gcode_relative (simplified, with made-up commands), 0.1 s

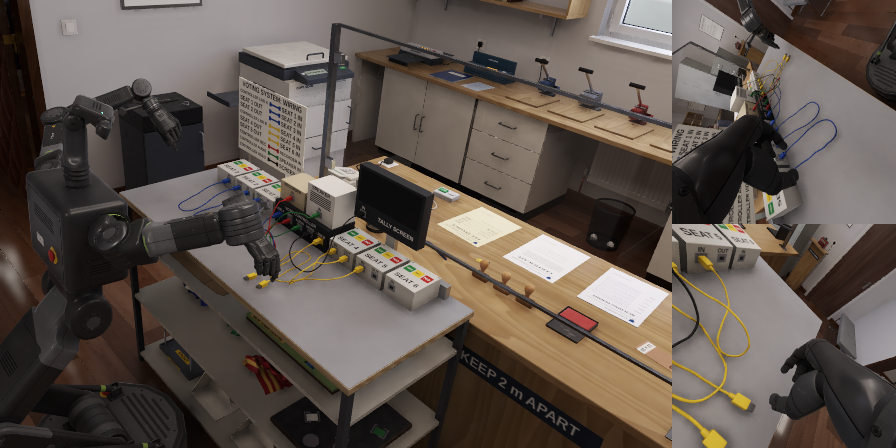R 418 -312 935, 0 -1 -100, 20 -98 1, 21, tips 15 21 124, 15 72 126, 6 43 74, -10 40 66, -21 39 59. L 504 403 1073, 35 0 -94, -1 100 0, 20, tips 15 -22 125, 15 -71 126, 6 -43 74, -10 -40 66, -21 -39 59. Base. Camera -460 -1463 1941, 62 62 -49, 74 -67 9

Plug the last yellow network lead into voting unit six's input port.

T1 G91 G1 X-0.4 Y0.2 Z0.2
T2 G91 G1 X-0.4 Y0.2 Z0.1 A0.0 B0.0 C0.0 S20.4
M100 (base) -4.8 11.5 0.0
